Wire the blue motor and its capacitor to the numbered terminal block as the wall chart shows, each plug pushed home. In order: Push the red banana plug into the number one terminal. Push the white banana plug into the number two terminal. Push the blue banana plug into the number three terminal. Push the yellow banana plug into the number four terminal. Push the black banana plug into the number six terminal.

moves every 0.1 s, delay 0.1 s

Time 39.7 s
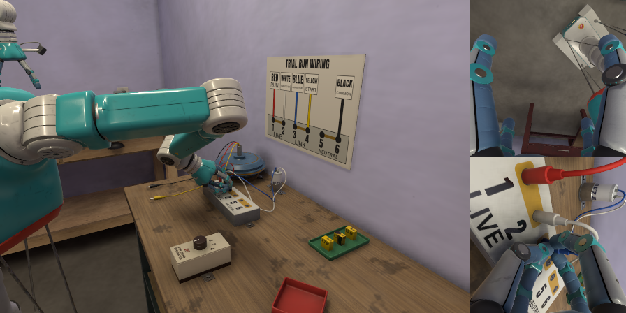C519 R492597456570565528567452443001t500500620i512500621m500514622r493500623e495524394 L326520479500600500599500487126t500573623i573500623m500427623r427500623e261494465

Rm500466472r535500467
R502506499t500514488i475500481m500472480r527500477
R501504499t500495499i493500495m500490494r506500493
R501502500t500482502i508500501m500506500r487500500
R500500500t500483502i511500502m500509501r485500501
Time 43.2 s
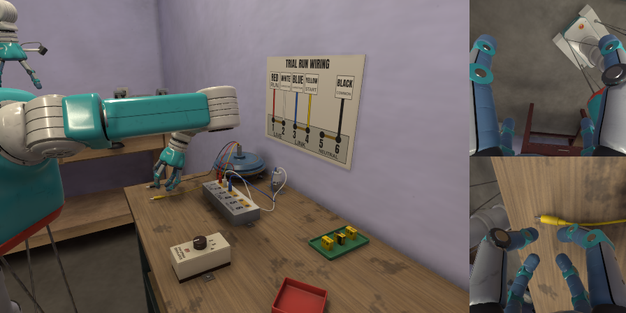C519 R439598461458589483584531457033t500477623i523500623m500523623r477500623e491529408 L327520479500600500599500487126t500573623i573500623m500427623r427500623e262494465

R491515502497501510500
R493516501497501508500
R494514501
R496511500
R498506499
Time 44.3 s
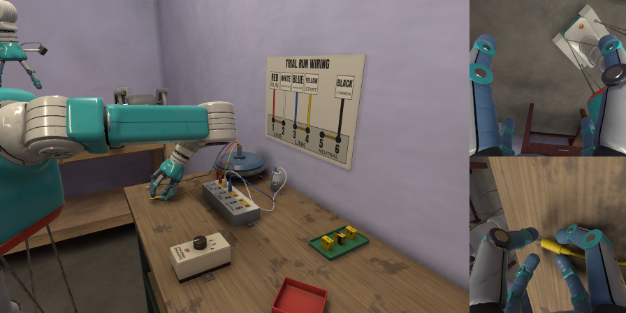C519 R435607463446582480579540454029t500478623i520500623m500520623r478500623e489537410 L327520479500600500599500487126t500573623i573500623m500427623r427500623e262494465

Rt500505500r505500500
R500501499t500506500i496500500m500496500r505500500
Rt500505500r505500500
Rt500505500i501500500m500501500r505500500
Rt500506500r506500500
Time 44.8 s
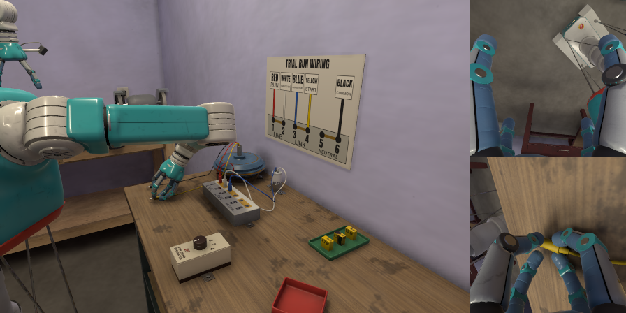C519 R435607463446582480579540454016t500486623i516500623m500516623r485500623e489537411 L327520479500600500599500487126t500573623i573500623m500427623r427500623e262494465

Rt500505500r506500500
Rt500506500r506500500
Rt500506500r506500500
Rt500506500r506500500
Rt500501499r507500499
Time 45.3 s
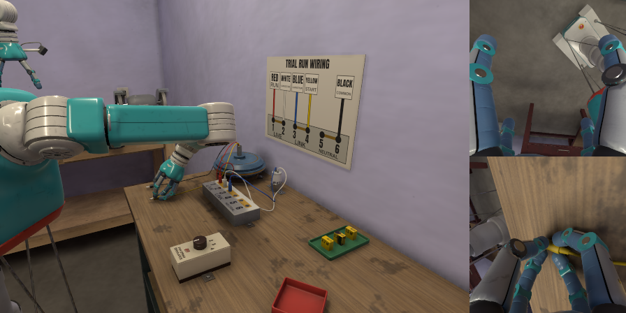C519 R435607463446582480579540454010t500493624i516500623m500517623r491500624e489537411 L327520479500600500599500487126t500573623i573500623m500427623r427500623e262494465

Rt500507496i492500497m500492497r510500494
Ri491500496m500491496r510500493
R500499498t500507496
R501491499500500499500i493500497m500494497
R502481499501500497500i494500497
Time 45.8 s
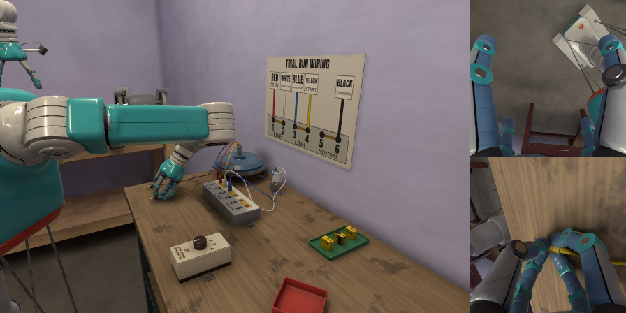C519 R435606462447582480579540454007t500495623i514500622m500515622r493500623e489536410 L327520479500600499599500487126t500573623i573500623m500427623r427500623e262494465

R504469498504501491500i493500497m500493497r509500495
R509460497506501484500t500507496i492500496m500492496r511500494
R518454495508501479500i491500495m500490495r512500493
R526454493509501476500t500508495i489500495m500489495r513500492
R534458491509501475500t500509494i489500494m500488494r514500491
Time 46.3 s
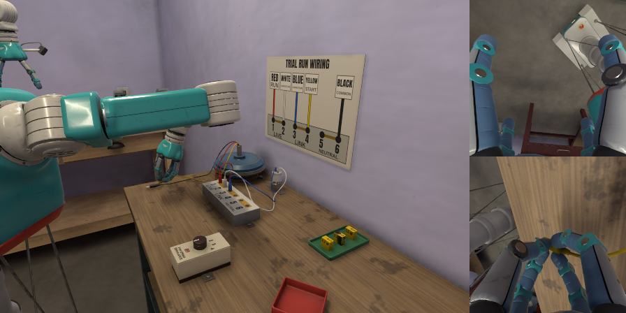C519 R443587461473596491587520456006t500495623i514500622m500514622r493500623e492520403 L327520479500600499599500487126t500573623i573500623m500427623r427500623e262494465

R539465489509501476500t500510494i488500494m500487493r515500490
R545472488509502476500t500510493i487500493m500486492r517500489
R548478488509502475500t500511493i486500492m500485492r518500489
R550485487509501475500t500512493i485500492m500484491r519500488
R550492486509501476500t500512492i484500491m500483490r520500487
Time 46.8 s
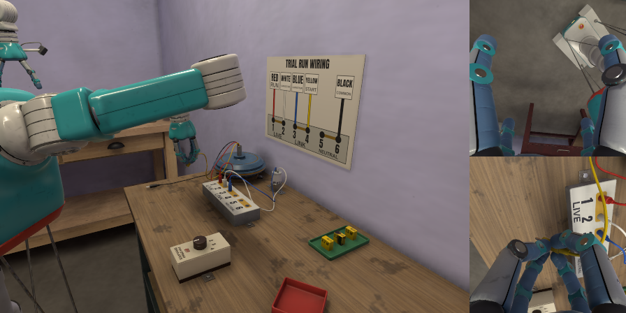C519 R468573456518598509588488454004t500496622i513500621m500514622r494500623e493510388 L327520479500600499599500487126t500573623i573500623m500427623r427500623e262494465

R550500484509501476500t500513491i483500490m500482489r521500485
R549508484509501475500t500514490i482500489m500481488r522500484
R544519484508501475500t500514490i481500488m500480487r523500483
R536527485508501477500t500515490i480500487m500479487r524500482
R522530488508501481500t500515489i479500486m500478486r525500481
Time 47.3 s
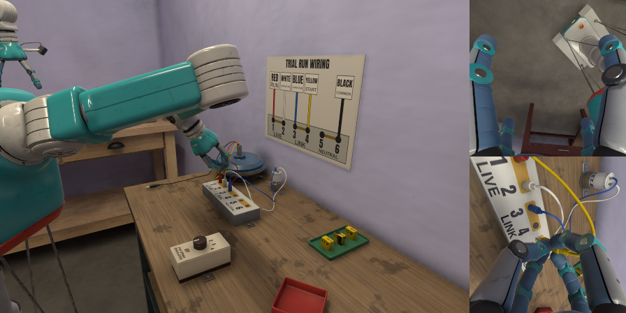C519 R494580448558578522575459448003t500497621i513500621m500513621r494500623e494510377 L327520479500600499599500487126t500573623i573500623m500427623r427500623e262494465

R508528491506501486500t500516489i478500485m500477485r526500480
R501521494504500491500t500516488i477500484m500476484r527500478e502513514
R498514497502500494500r527500479
R498506499
hold
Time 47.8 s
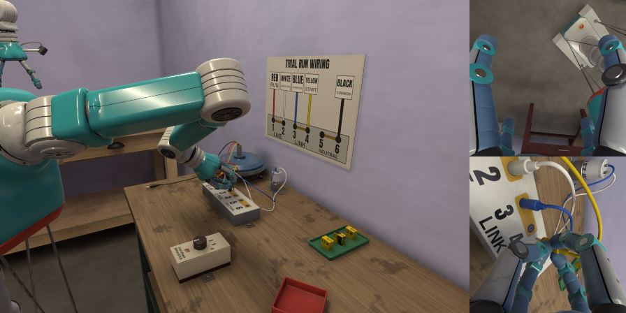C519 R496590446570566526567451444002t500498621i513500621m500513621r494500623e495516382 L327520479500600500599500487126t500573623i573500623m500427623r427500623e262494465

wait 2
R500499500i477501485
R501501501
R501502502500500499500
R501502503499500499500i477501485
R501501503i477501485
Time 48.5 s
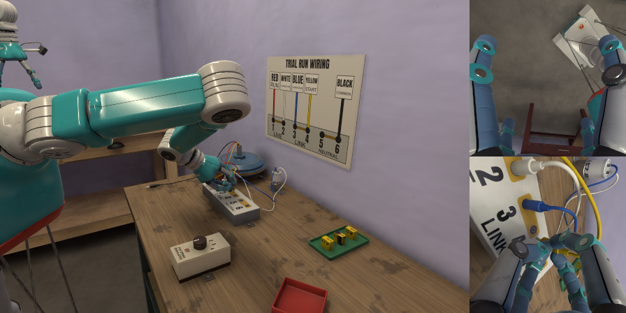C519 R496591446570566526567451444002t500498621i513500621m500513621r494500623e495517384 L327520479500600500599500487126t500573623i573500623m500427623r427500623e262494465

R501501503i477501485
R500501503500500499500t500515489i477501485
R501502503499500499500i477501485
R502502501i477501485
R502503499i477501485
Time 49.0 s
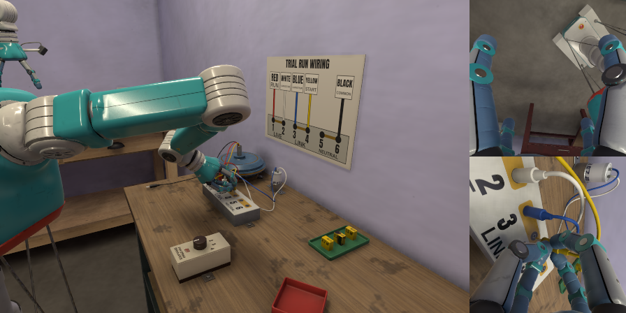C519 R497593448571566525566449445002t500498621i513500621m500513621r494500623e495518386 L327520479500600500599500487126t500573623i573500623m500427623r427500623e262494465

R502504498i477501485
R501504499i477501485
R500504500500500501500i477501485
R500504499t500518487i474501481m499473481r530500475
R501505499500500502500t500520484i471501478m500470477r532500471
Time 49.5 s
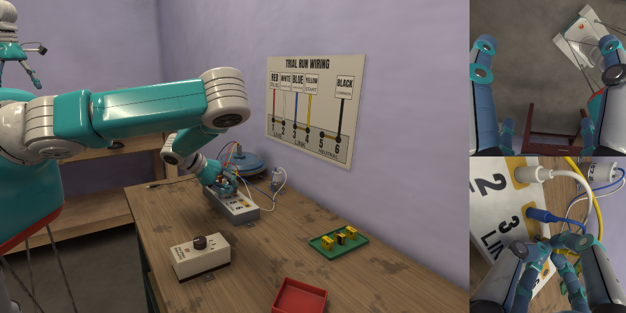C519 R497595448571566525567450445002t500498621i513500621m500513621r493500623e495519386 L327520479500600500599500487126t500573623i573500623m500427623r427500623e262494465

R501506499t500522482i468501474m500467474r535500467
R501506499500500502500i468501474
R501507499i469501474m499467473
R501508499i468500473
R501510499
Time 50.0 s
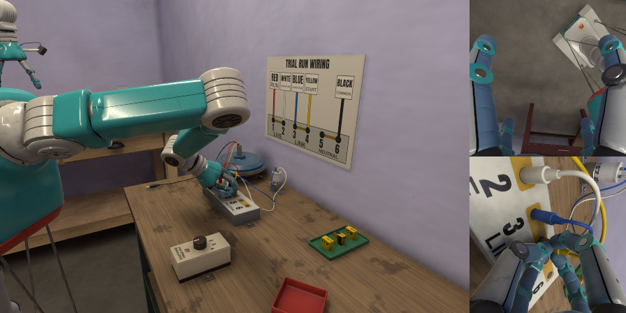C519 R497597448569567526568451445001t500499620i512500621m500513621r494500622e495520386 L326520479500600500599500487126t500573623i573500623m500427623r427500623e262494465

R502511499
hold
hold
hold
R501505499t500518484i471500476m500469475r532500470
R501503500t500505494i483500488m500481488r517500485
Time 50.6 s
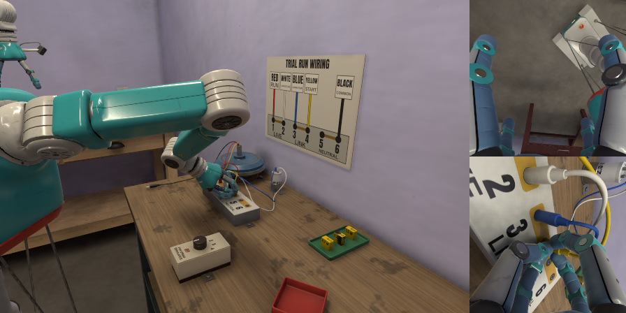C519 R497598448570567526568451445001t500499620i512500621m500514621r494500622e495520387 L326520479500600500599500487126t500573623i573500623m500427623r427500623e262494465

R500501500t500487501i501500499m500500499r495500498
R499500500t500483503i510500502m500509502r484500501
R499498500t500481504i512500503m500510502
R499496500i511500503m500509502
R495494499t500491502i505500501r488500503
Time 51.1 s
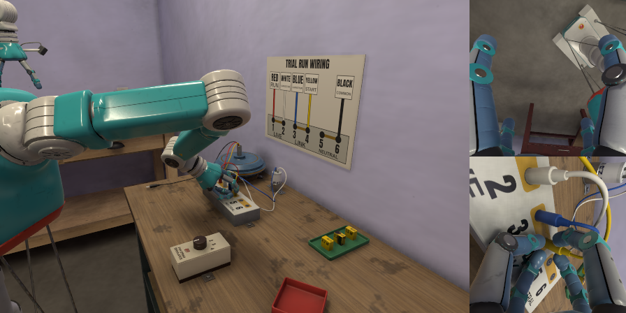C519 R497597448569568525568451445024t500483622i521500623m500521623r485500621e495520386 L327520479500600500599500487126t500573623i573500623m500427623r427500623e262494465

R489491498t500493501i501500500m500501500r490500502
R480485500498500505500t500495501m500499500r492500502
R473480504496499510500t500499500i499500500r499500500
R465478512494498516500t500501500r502500500
R459479519492498520500t500502500
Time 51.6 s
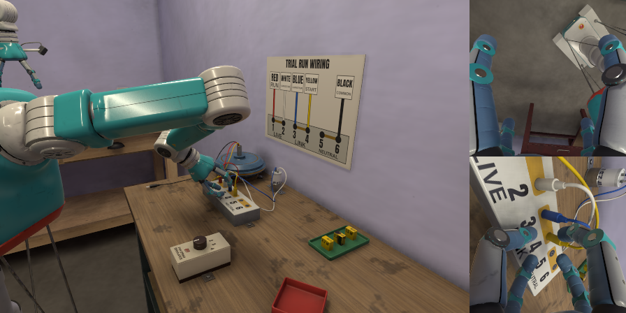C519 R487591449562575523573456448034t500475623i523500623m500523623r474500624e495517388 L327520479500600500599500487126t500573623i573500623m500427623r427500623e262494465

R456482526490498523500
R455485530490498524500
R455489532490498525500e493501533
R456493533490498525500
R456497534491498524500
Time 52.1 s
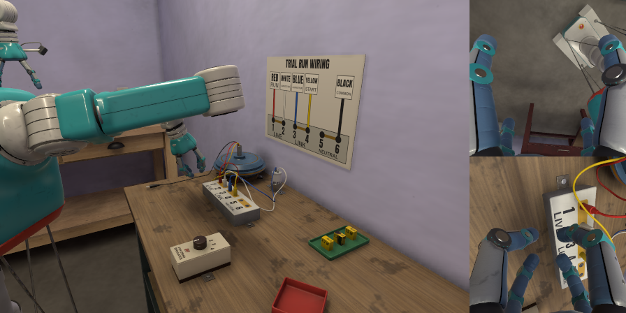C519 R462584464523597509589483457032t500477623i523500623m500523623r477500624e491517404 L327520479500600500599500487126t500573623i573500623m500427623r427500623e261494465

R457502534491498524500
R458508533491498524500
R459513531491498524500
R464519525492498521500
R472522517493498518500
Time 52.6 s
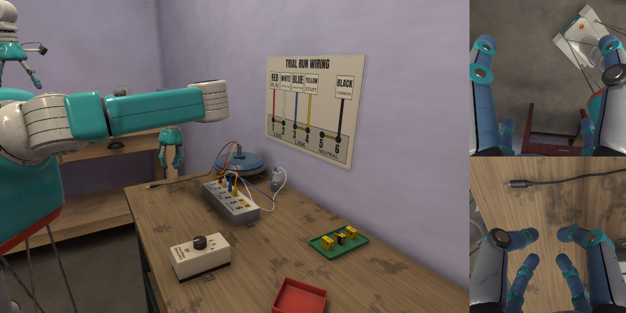C519 R438588481480598491591515460032t500477623i523500623m500523623r477500624e482529423 L327520479500600500599500487126t500573623i573500623m500427623r427500623e261494465

R482521508495499514500
R490516501497500509500
R496508499499500504500
hold
hold
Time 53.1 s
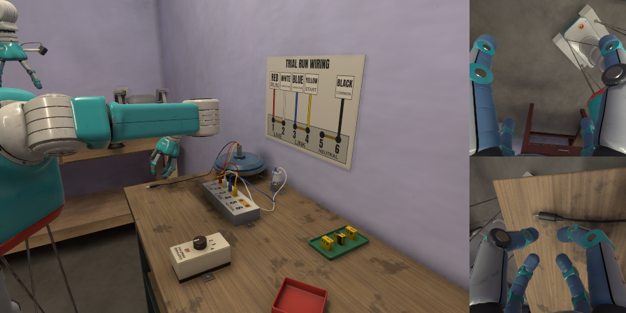C519 R431596484463591484587529460032t500477623i523500623m500523623r477500624e479536427 L327520479500600500599500487126t500573623i573500623m500427623r427500623e261494465

hold
R497501500499500502500
R494504501498500505500
R491509502497500508500
R490513502496500510500
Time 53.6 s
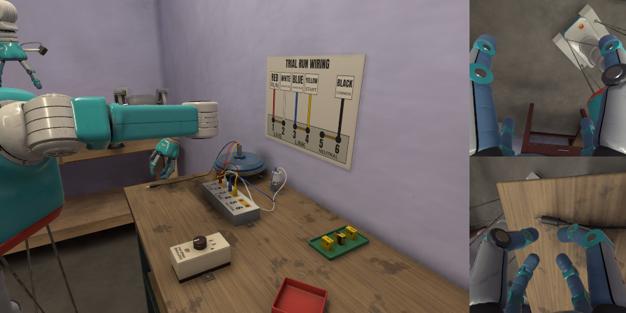C519 R428599485457588482585533460032t500477623i523500623m500523623r477500624e478539428 L327520479500600500599500487126t500573623i573500623m500427623r427500623e261494465

R490516502496500509500
R491516501497499507500
R493515500498499504500
R495511499
R498506498
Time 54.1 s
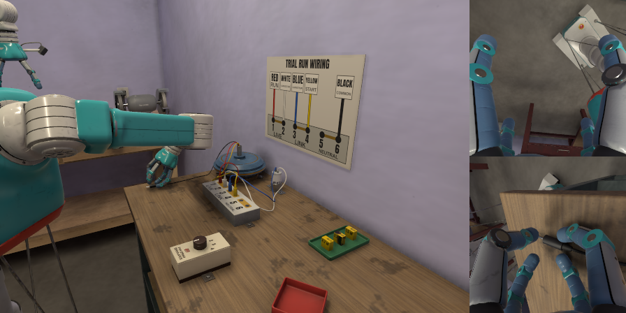C519 R424607486448582477582540458032t500477623i522500623m500522623r477500624e474546431 L327520479500600499599500487126t500573623i573500623m500427623r427500623e261494465

hold
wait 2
R500502499t500505500i497500501m500497501r505500500
Rt500506500i496500501m500496501r506500500
Rt500506500r506500500
Rt500506499i496500500m500496500r506500499
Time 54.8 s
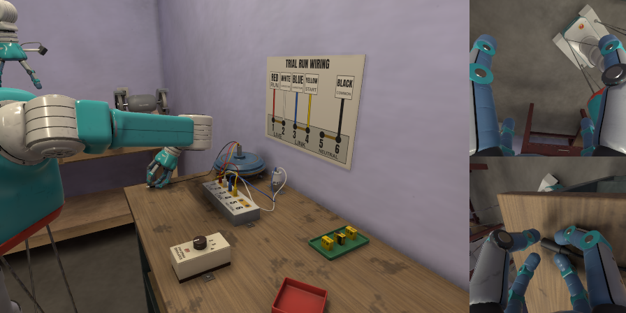C519 R424607486448582477582540458022t500482624i517500623m500518623r481500624e473546431 L327520479500600500599500487126t500573623i573500623m500427623r427500623e261494465

Rt500506499i496500500m500496500r506500499
Rt500505500i501500500m500501500r506500500
Rt500504500r505500500
Rt500504500r505500500
Rt500505500r506500499
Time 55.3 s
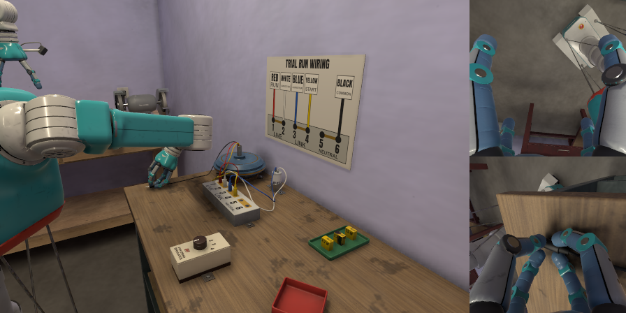C519 R424607486448582477582540458014t500489623i516500623m500516623r488500623e473546431 L327520479500600500599500487126t500573623i573500623m500427623r427500623e261494465

Rt500505500r506500500
Rt500505500r505500500
Rt500500499r506500500
Rt500506496i492500497m500492497r510500494
hold
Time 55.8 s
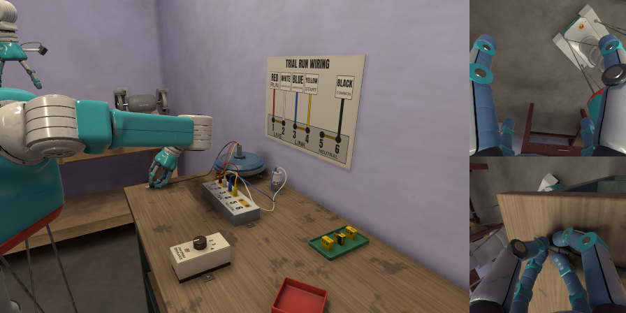C519 R424607486448582477582540458011t500492624i517500623m500517623r492500625e473546431 L327520479500600500599500487126t500573623i573500623m500427623r427500623e261494465

R500499499
R500492499
R501482498501501498500i493500497
R505468496503502493500t500506497i492500496m500493496r510500494
R511458492504503487500t500507497i491500496m500491496r511500494
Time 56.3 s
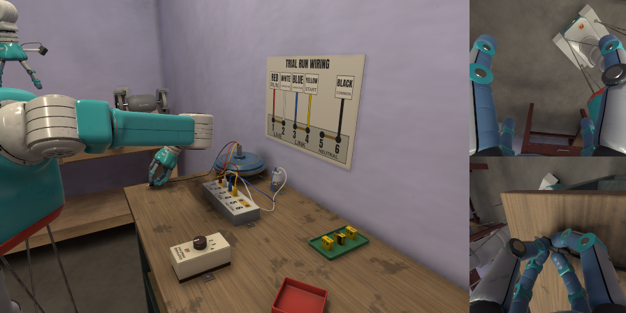C519 R425603485449583478582539458007t500494622i515500622m500514622r493500623e476542429 L327520479500600499599500487126t500573623i573500623m500427623r427500623e262494465

R519452486505503483500t500508496i490500495m500490495r512500493e518457484
R528452480505504481500t500508495i488500494m500489495r513500492
R536456475505504480500t500509494i487500493m500488494r515500491
R541462472506504479500t500510494i486500493m500487493r516500490
R544469470506504479500t500511494i485500492m500486493r517500489
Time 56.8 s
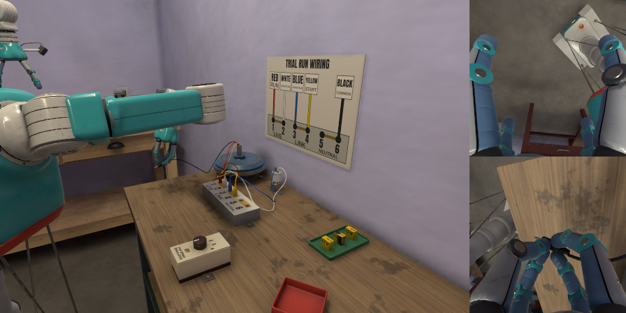C519 R439580476479597489588515455005t500495622i514500622m500514622r494500623e486521416 L327520479500600499599500487126t500573623i573500623m500427623r427500623e262494465

R546475468506504480500t500511493i484500491m500485491r518500488
R548481467505504480500t500512492i483500490m500483490r520500486
R549486466505504479500t500513492i482500490m500482490r521500486
R550491465505504479500t500513491i481500489m500481489r522500485
R550495465506504480500t500514491i480500488m500480488r523500484
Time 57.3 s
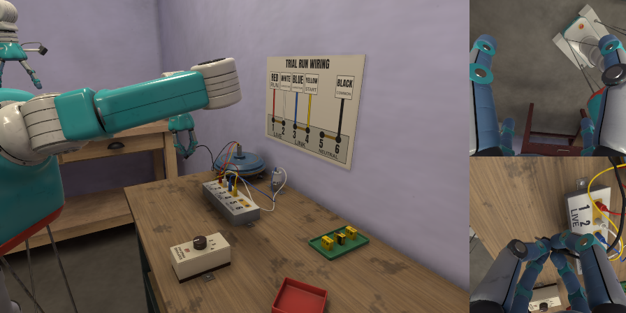C519 R466569460516599501584487448004t500496622i513500622m500513621r494500623e493511393 L327520479500600499599500487126t500573623i573500623m500427623r427500623e262494465

R550500464506504479500t500515490i479500487m500479487r524500482
R548505464506504479500t500515489i478500486m500478486r525500481
R546511464506504480500t500516489i477500485m500477485r526500480
R544517465505505480500t500516488i476500484m500476484r527500479
R537525467505504480500
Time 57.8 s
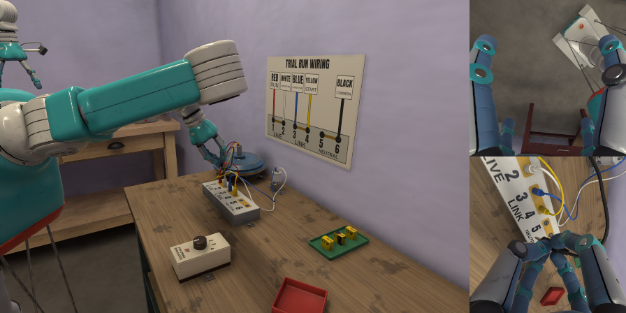C519 R493572441552585509570464439003t500497621i513500622m500513621r494500623e492506371 L327520479500600499599500487126t500573623i573500623m500427623r427500623e262494465

R529531472505503482500t500517487i475500482m500474482r529500476
R517530480505503486500
R507526487504502490500t500515489i476500484m500476484r527500479
R501520493502501493500
R498513496
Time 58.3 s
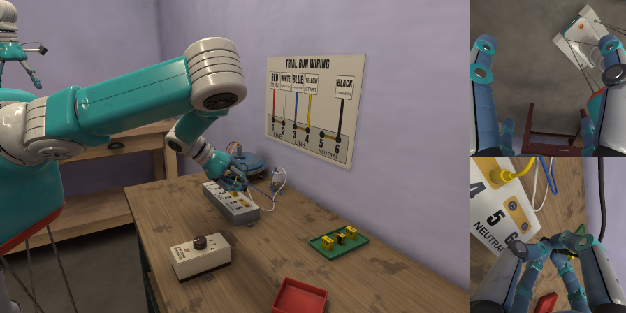C519 R505587430572568512556452432002t500498621i513500622m500513621r494500623e494510372 L327520479500600500599500487126t500573623i573500623m500427623r427500623e262494465

R498506498
hold
hold
hold
R500500501500500499500
R501501502499500499500
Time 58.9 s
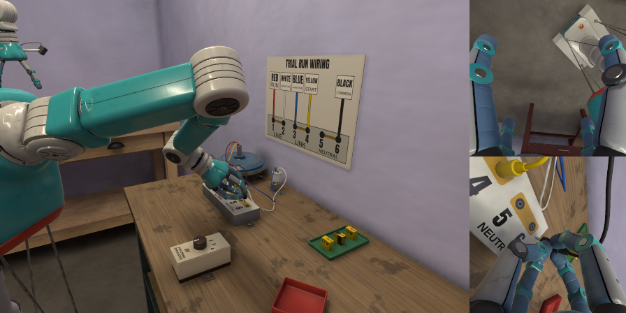C519 R504590430574567512555451432002t500498621i513500622m500513621r494500623e494511373 L327520479500600500599500487126t500573623i573500623m500427623r427500623e262494465

R501502502498500499500
R502502503
R502502503499500499500
R501502503498500498500
R501502503i477501484
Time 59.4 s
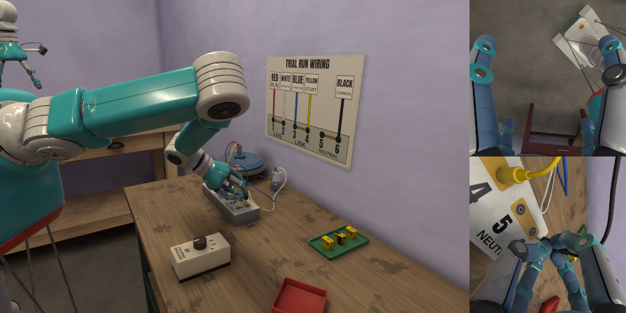C519 R505592432575565510554449433002t500498621i513500622m500513621r494500623e495514377 L327520479500600500599500487126t500573623i573500623m500427623r427500623e262494465

R501502503498500499500i477501484m499476483
R501502501i477501484m499476483
R502503499i477501484m499476483
R503504498i477501484m499476483
R502504499i477501484m499476483
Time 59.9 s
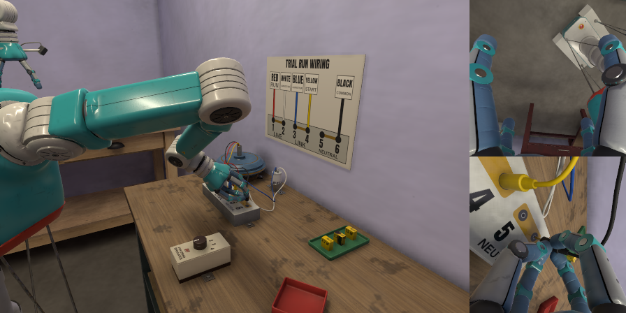C519 R506594432576564509553446434002t500498621i513500622m500513621r494500623e495515378 L327520479500600500599500487126t500573623i573500623m500427623r427500623e262494465

R500503500i477501484m499476483
R500505499501500501500t500518487i473501481m499473480r530500475
R501505499501500502500t500520484i471501477m499470476r533500470
R501506499t500522482i468501473m499467473r535500466
R501506500500500501500i468501473m499467473e500500505
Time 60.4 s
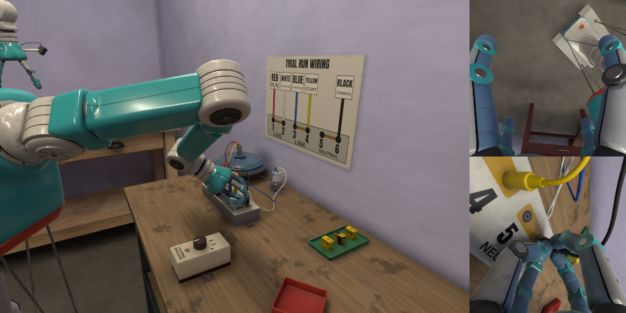C519 R506596432575565509554448434002t500498621i513500622m500513621r494500623e495516378 L327520479500600500599500487126t500573623i573500623m500427623r427500623e262494465

R501507499i468501473m499467472
R501508499t500521482i468501473m499467472
R501510499i468501473m499467472
R502510499i468501473m499467472
R501507499m500467473
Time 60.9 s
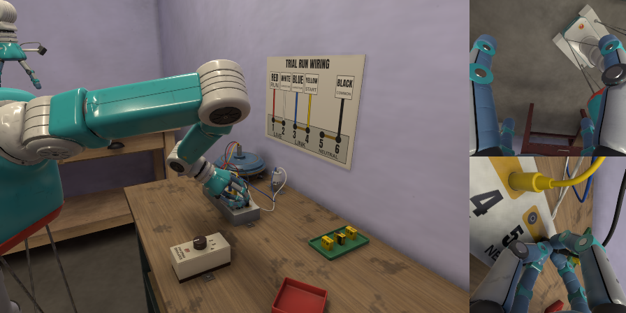C519 R506598432575565509553448434001t500499620i512500621m500513621r494500623e495516380 L326520479500600500599500487126t500573623i573500623m500427623r427500623e261494465

R502507499500500502500
hold
hold
R501505500r535500467
R501503500t500513489i475500481m500474481r527500477
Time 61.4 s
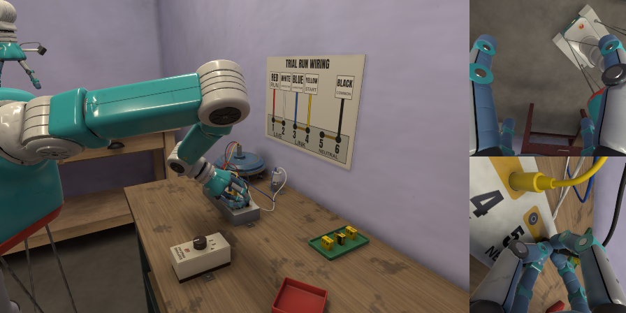C519 R506598432575565509553448433001t500499620i512500621m500513622r494500623e495516380 L326520479500600500599500487126t500573623i573500623m500427623r427500623e261494465

R500501500t500496498i492500494m500491494r506500493
R500500500t500483502i507500501m500507501r487500500
R499499501t500482503i511500502m500510502r484500501
R499497501t500484503i511500502m500510502
R496494500t500491502i508500502m500509502r488500502
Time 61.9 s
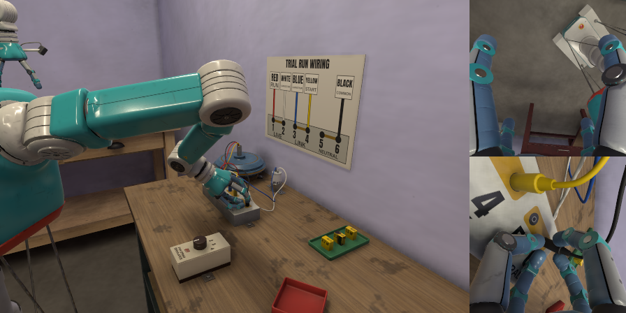C519 R506597433574566509554448434025t500483621i521500623m500521623r484500622e495516380 L327520479500600500599500487126t500573623i573500623m500427623r427500623e262494465

R491491498t500491502m500505501r489500502
R486484498499500502500t500484501i510500500m500510500r481500501
R483477497499500505500t500481500i516500500m500515500r481500500
R480468497499500510500t500486500r486500500
R480461497499500513500
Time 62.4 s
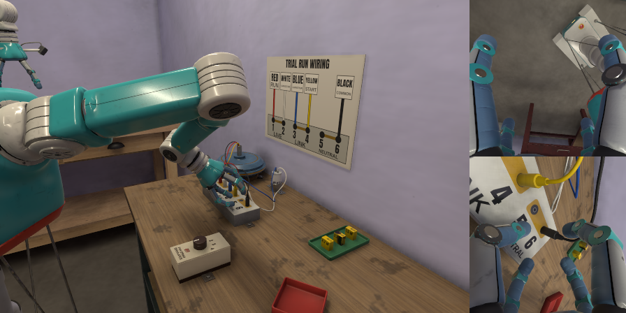C519 R498588432569572508558452434061t500462623i536500623m500536624r462500623e494511375 L327520479500600499599500487126t500573623i573500623m500427623r427500623e262494465

R482455498498500515500t500499500r498500500
R485454498498500515500
R489458499499500514500
R493466498499501511500
R496474499499501508500
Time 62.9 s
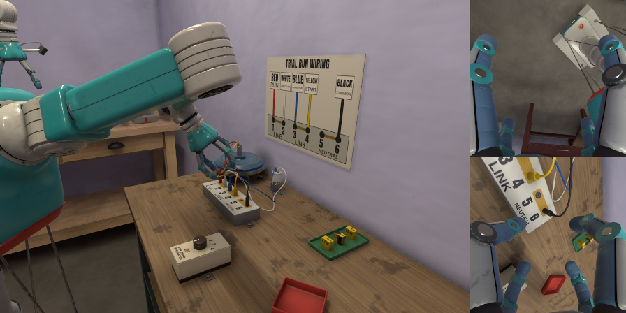C519 R490566431549587506568466435066t500460623i540500623m500540623r460500623e490502362 L327520479500600500599500487126t500573623i573500623m500427623r427500623e262494465

R498482500499500506500
R499491499
R500497499
hold
hold
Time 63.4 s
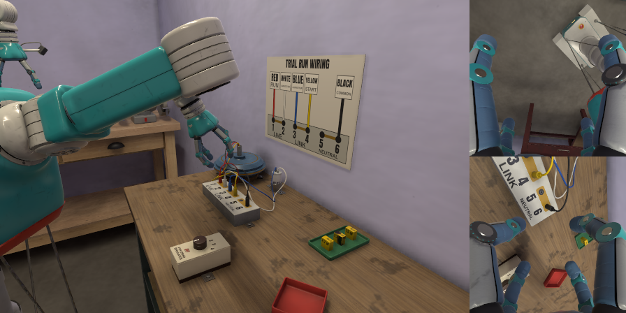C519 R490562431544590506570469436066t500460623i540500623m500540623r460500623e489501360 L327520479500600500599500487126t500573623i573500623m500427623r427500623e262494465

hold
hold
hold
hold
hold
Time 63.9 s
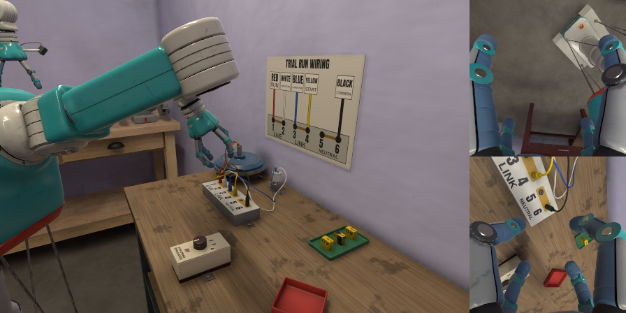C519 R490562431544589505570469436066t500460623i540500623m500540623r460500623e489501360 L327520479500600500599500487126t500573623i573500623m500427623r427500623e261494465

done
